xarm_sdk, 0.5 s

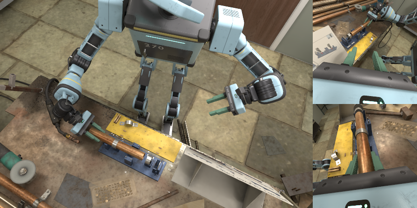R 522 -214 78, 21 83 -52, 97 -25 0, 37. L 398 241 318, 22 -80 -56, -96 -27 1, 47. Base. Camera 949 58 1148, -53 -4 -85, -19 98 8
right.set_servo_cartesian([522.0, -213.5, 77.5, -179.7, -58.5, 75.4])
right.set_gripper_position(287)
left.set_servo_cartesian([397.5, 241.3, 318.0, 179.2, -55.9, -73.5])
left.set_gripper_position(362)
base.move(0.0, 0.0, 0.0)

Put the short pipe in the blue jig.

right.set_servo_cartesian([524.8, -202.1, 77.2, -179.7, -59.0, 75.3])
right.set_gripper_position(0)
left.set_servo_cartesian([397.5, 241.2, 318.2, 179.2, -55.9, -73.5])
base.move(-0.3, -0.1, 0.0)
